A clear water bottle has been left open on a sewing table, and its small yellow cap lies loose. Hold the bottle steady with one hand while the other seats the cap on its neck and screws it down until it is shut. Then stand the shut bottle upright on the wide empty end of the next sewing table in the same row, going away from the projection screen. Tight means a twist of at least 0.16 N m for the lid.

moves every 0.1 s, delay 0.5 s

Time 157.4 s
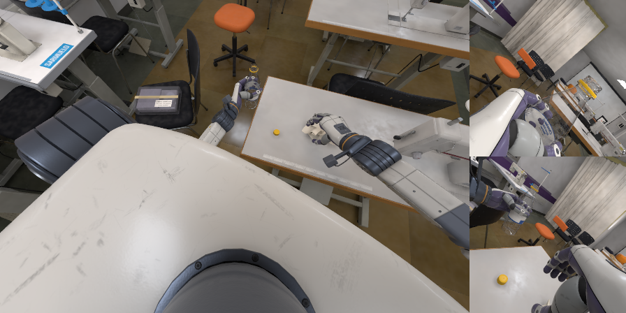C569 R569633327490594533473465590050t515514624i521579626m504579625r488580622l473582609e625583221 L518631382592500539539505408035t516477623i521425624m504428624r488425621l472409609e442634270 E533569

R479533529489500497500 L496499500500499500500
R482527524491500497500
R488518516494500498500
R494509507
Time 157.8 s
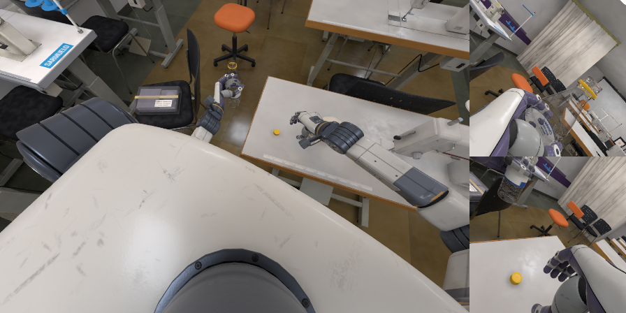C569 R560647338495598517472482594050t515514624i521579626m504579625r488580622l473582609e617587242 L498626380585500553553505415036t516477623i521425625m504428624r488425621l473409608e439633259 E533569

R499502502 Lt497478495m500502499l501500500
hold
L500500500
R500501500t500501500i500499500r500499500l500499500 Ll501500500
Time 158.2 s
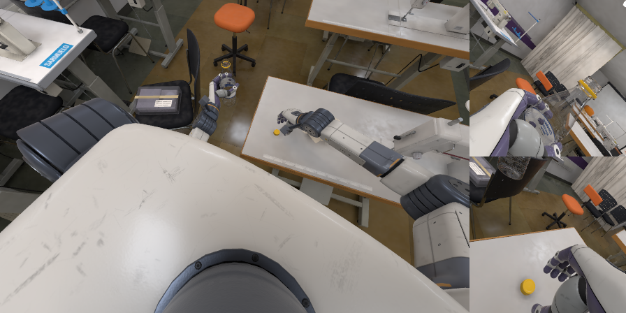C569 R552660349499600502471498596050t515514624i521579626m504579625r488580622l473582609e605589259 L494625380583500556556505417036t516477623i521425625m504428624r488425621l473409608e439632257 E533569

R500509501m500499500
R501518502 Lt501479495l501500500
R501522501
R500521501
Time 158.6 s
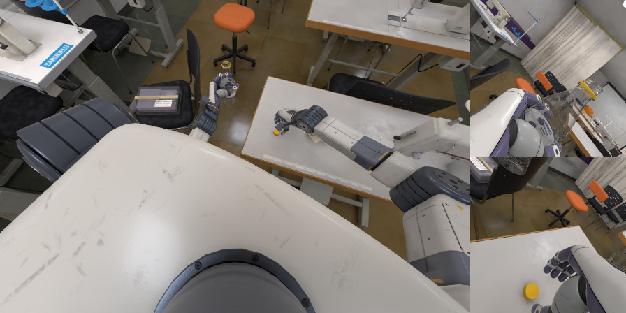C569 R550663351500600500471500596050t515514624i521579626m504579625r488580622l473582609e602589262 L494625380583500556556505417036t515477623i521425625m504428624r488425621l473408608e439632257 E533569

R499517501 Ll500499500
R500514500i500499500r500497500l500497500
R500511500t500507499i500496499m500498499
R500509500t500503500i500497500m500497500r500497500 Lt502480496
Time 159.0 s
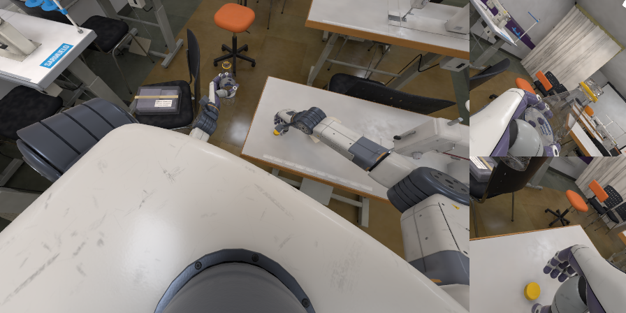C569 R550666351500600500471500596048t515515624i521578626m504579625r488579622l472581609e601591262 L494625380583500556556505417036t513477623i521425625m504428624r488425621l473406607e439632257 E533569

R500506500t500508499i500496499
Rt500499500i500500501
hold
Rt500503500i500495500m500494500r500494500l500494500 Lt503479496
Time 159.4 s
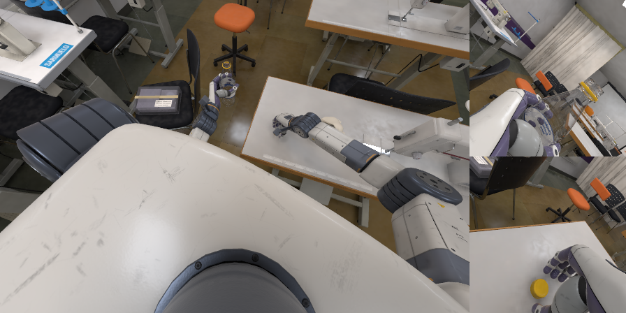C569 R550673351500600500471500596048t515515624i521578626m504578625r488579622l472580609e598594263 L494625380583500556556505417035t514477623i521425625m504428624r488425621l473405607e439632257 E533569

Rt500510501i500488500m500488500r500488500l500488500
Rm500488500r500488500l500488500
Rt500509500i500494500m500495500r500494500l500495500
Rt500504499i500496499r500495500l500495500
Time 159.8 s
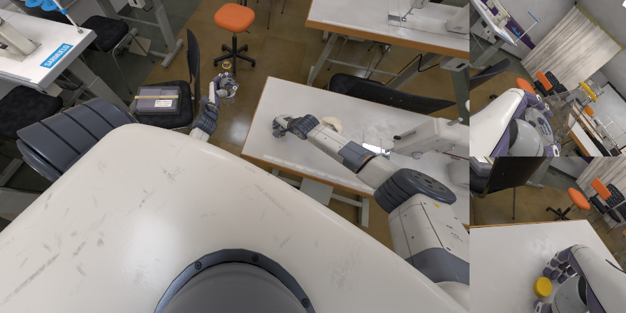C569 R550675351500600500471500596039t515520624i521574625m504576625r488576622l472578609e597595263 L494625380583500556556505417036t514477623i521425625m504428624r488425621l473405607e439632257 E533569

Rt501515495i500491497m500498498
Rt502523492i499485495m500494497
Rt503524491i499484495
Rt503525492i499483495m501493498 Lt502479495m500503498l499500500
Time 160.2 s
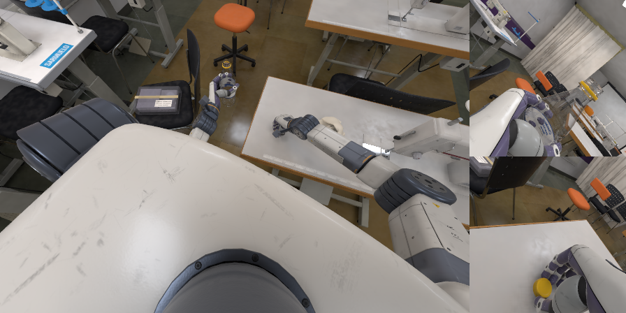C569 R550675351500600500471500596026t515525625i521567626m504565626r488565622l472567609e597595263 L494625380583500556556505417036t515477623i521425625m504428624r488425621l473405607e439632257 E533569

Rt503525491i499482494
hold
Rt503524491
R500494500
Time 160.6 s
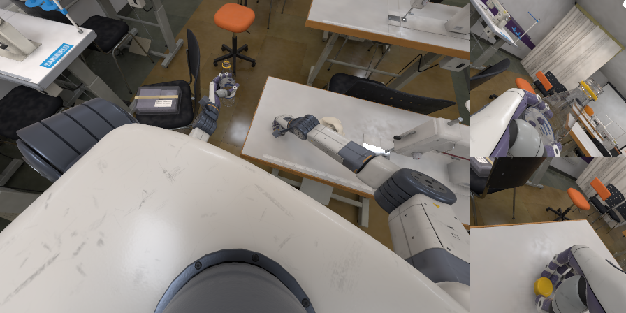C569 R550675351500600500471500596023t515528624i521567626m504566625r488561622l472563609e597595263 L494625380583500556556505417036t515477623i521425625m504428624r488425621l473405607e439632257 E533569

R500482500
R500465501500501499500
R500453500
R500446500t504524492m500492497 L506500496500502500500
